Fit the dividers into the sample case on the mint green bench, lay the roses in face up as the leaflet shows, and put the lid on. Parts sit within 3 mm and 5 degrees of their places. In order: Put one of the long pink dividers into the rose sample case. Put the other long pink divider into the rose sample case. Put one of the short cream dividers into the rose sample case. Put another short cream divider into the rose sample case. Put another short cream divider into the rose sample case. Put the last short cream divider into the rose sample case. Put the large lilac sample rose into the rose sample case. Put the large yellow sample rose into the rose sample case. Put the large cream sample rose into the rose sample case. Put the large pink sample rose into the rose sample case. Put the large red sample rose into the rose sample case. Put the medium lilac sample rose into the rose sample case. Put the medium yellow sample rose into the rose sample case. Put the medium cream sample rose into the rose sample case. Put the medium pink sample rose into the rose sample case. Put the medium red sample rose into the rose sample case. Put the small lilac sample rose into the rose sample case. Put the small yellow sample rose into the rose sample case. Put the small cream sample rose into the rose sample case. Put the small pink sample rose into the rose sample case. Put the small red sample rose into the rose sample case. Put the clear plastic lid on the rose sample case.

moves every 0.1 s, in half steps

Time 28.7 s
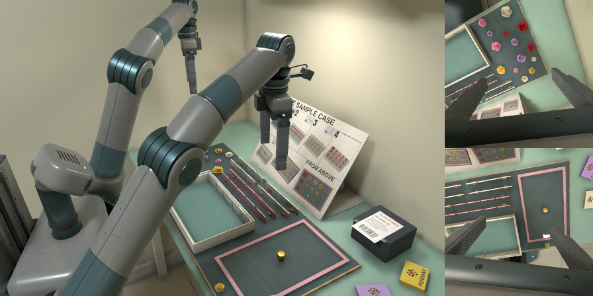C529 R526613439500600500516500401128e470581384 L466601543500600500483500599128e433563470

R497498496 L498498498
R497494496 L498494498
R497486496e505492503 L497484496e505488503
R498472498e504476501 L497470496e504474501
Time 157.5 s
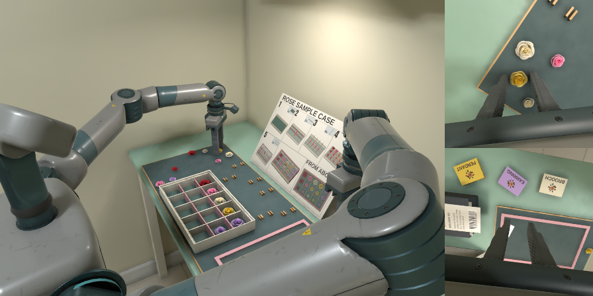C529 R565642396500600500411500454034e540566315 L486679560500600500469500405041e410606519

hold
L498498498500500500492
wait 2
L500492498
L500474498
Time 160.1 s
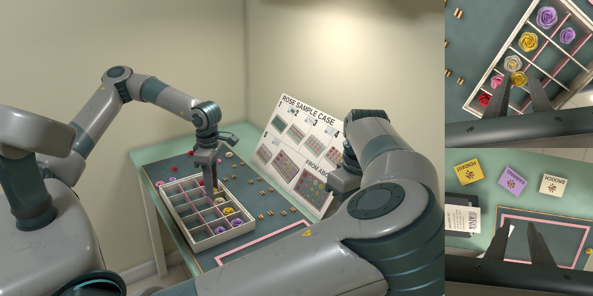C529 R565642396500600500411500454034e540566315 L482664467500600500469500405032e410585513

L494508376e569476464
L496518404
L497530436
L497524468
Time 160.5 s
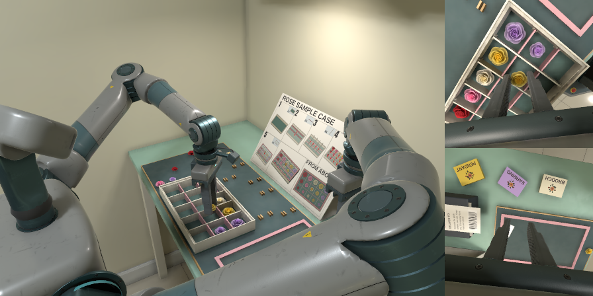C529 R565643396500600500411500454034e540566315 L482667452500600500469500405032e421582508

hold
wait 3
L498500500
hold
hold
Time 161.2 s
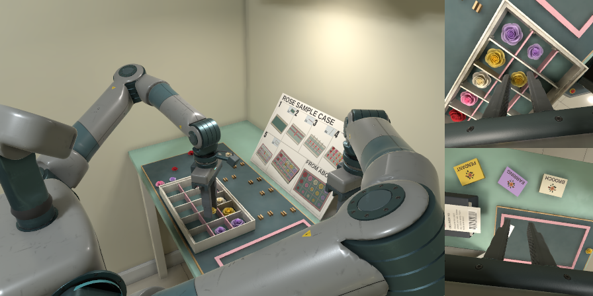C529 R565642396500600500411500454034e540566315 L482669450500600500469500405032e422583508

L496500503
hold
hold
L498500500
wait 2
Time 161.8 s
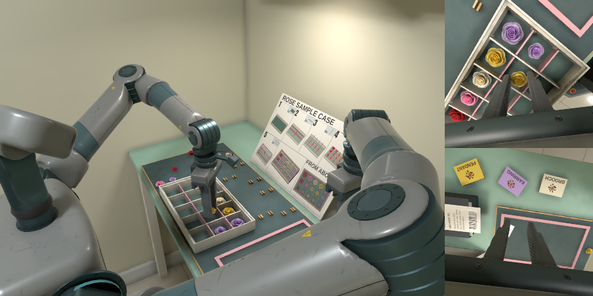C529 R565642396500600500411500454034e540566315 L481669451500600500469500405032e422583508

hold
L500504498
L502508498502498500500
L502516498
L500518500
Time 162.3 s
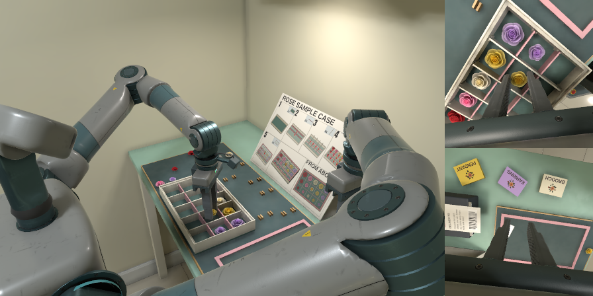C529 R565642396500600500411500454034e540566315 L482671450500600500470500405032e423584508

L498514500
hold
hold
hold
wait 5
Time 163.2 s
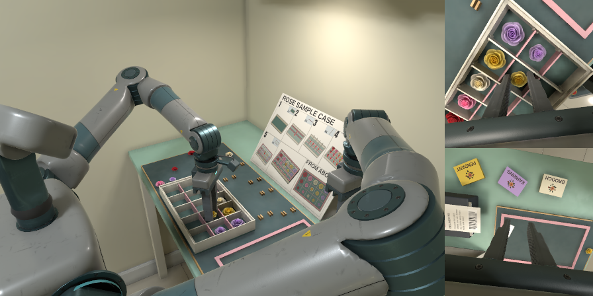C529 R565642396500600500411500454034e540566315 L482673450500600500470501405032e423585508

L498512498500502500500
L498524498
L498526498
L500518498498500500500
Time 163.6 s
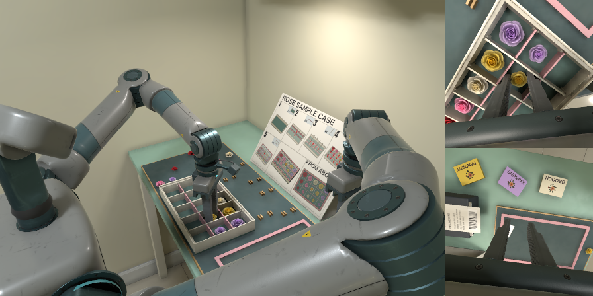C529 R565642396500600500411500454034e540566315 L482676450500600500469500405032e424587508

hold
L498502500500500500510
L498500500500500500504
L498498500
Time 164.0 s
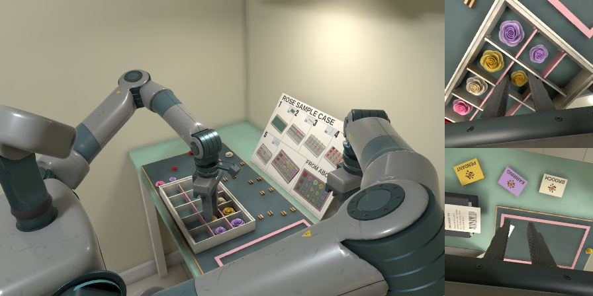C529 R565642396500600500411500454034e540566315 L482677450500600500469500405036e424588509

L498486500
L498472500
L500454498
L501446504e487468494
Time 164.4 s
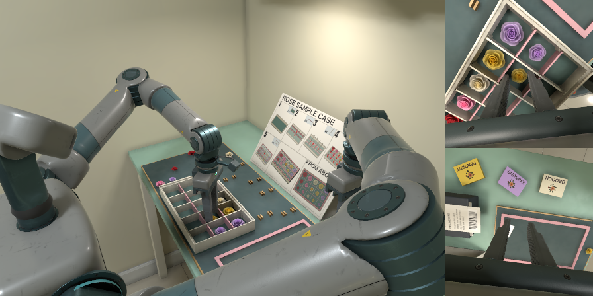C529 R565642396500600500411500454034e540566315 L482672450500600500469500405036e423586508

L503446532e474476502
L508454568
L513470601
L515486619
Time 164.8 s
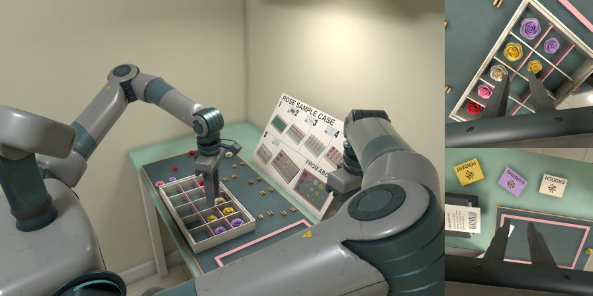C529 R565642396500600500411500454034e540566315 L484665462500600499469499405036e417583510

L517496627
L515500629502500500507
L515500631e466524519
L517498631e476518514
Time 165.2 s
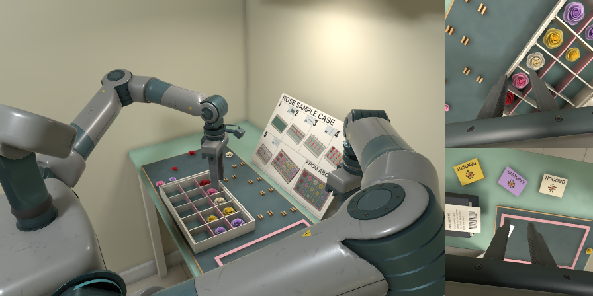C529 R565642396500600500411500454034e540566315 L487665485500600499469499405043e409588515

L517498631
L517498631
L517500629
L517498629
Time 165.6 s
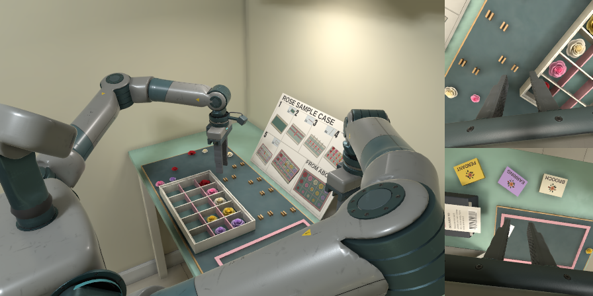C529 R565642396500600500411500454034e540566315 L490665508499600499469499405043e406592517

L519498629
L519498629
L519498629
L519498629
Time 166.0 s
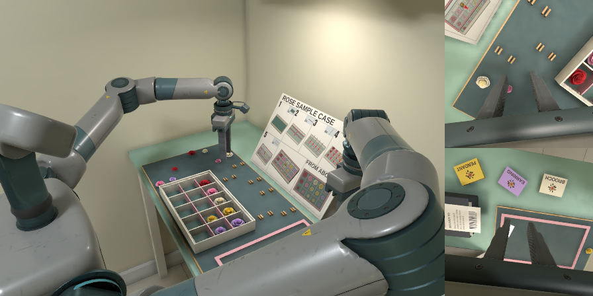C529 R565642396500600500411500454034e540566315 L493665528499600499469499405043e409596517

L519504627
L517512617
L513528587
L508538551
